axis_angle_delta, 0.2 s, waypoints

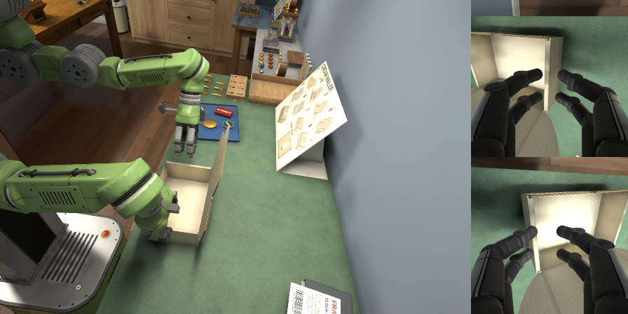R 571 -119 936, 1 38 -92, -1 92 38, 24, tips 19 -23 148, 18 17 147, -18 18 147, -18 -32 149. L 568 119 934, 1 -40 -92, -3 92 -40, 19, tips 18 18 146, 18 -17 146, -18 -18 147, -18 17 147. Base. Camera 716 -445 1495, 1 71 -70, 99 10 12

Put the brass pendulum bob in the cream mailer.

right position: -4.1 -7.7 0.8; rotation: -0.97 -0.24 -0.01 6.2; gripper: 3.0; thumb: 0.0 -0.1 -0.1; index: 0.0 0.6 0.0; middle: 0.0 0.6 0.0; ring: 0.0 0.8 -0.3
left position: -0.8 10.5 0.4; rotation: 0.73 0.18 0.66 9.4; gripper: 5.0; thumb: 0.0 1.5 0.0; index: 0.0 -1.6 0.0; middle: 0.0 -1.5 0.0; ring: 0.0 1.6 0.0
base: 0.0 0.0 0.1
